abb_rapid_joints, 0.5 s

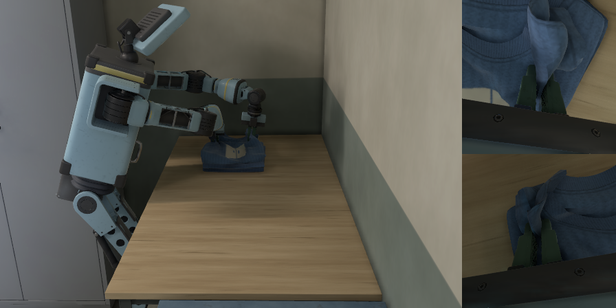R joints 91 -15 -99 68 60 -39 16, 432 297 73, 20 65 -73, 97 -24 4, 8. L joints 100 26 -92 58 87 -88 -69, 594 248 78, -14 5 -99, 97 -18 -15, 8. Torso joints 458. Base. Camera 192 -1984 831, 13 93 -34, 99 -15 -3
T_ROB_R: MoveAbsJ [90.7,-15.1,-98.7,67.7,60.1,-38.5,16.3], vmax, fine, tool0;
T_ROB_R: g_MoveTo 7.7;
T_ROB_L: MoveAbsJ [100.0,26.2,-91.9,57.7,87.4,-88.3,-69.0], vmax, fine, tool0;
T_ROB_L: g_MoveTo 8.0;
Set_torso [458.1];
Set_base [0.0,0.0,0.0];

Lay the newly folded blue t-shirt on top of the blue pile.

T_ROB_R: MoveAbsJ [90.3,-15.3,-98.9,67.1,60.0,-38.2,15.9], vmax, fine, tool0;
T_ROB_R: g_MoveTo 3.6;
T_ROB_L: MoveAbsJ [98.1,26.0,-90.9,55.5,88.1,-86.8,-71.3], vmax, fine, tool0;
T_ROB_L: g_MoveTo 5.7;
Set_base [0.1,0.2,0.0];
